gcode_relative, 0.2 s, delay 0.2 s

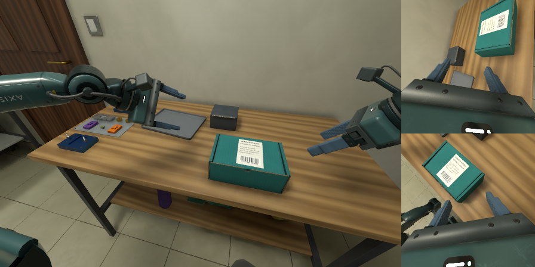R 465 -193 178, 33 47 -81, 82 -57 1, 80. L 485 173 205, 59 -62 -51, -64 2 -77, 80. Base. Camera 115 20 411, 79 19 -58, 23 -97 0

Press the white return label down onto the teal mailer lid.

M2
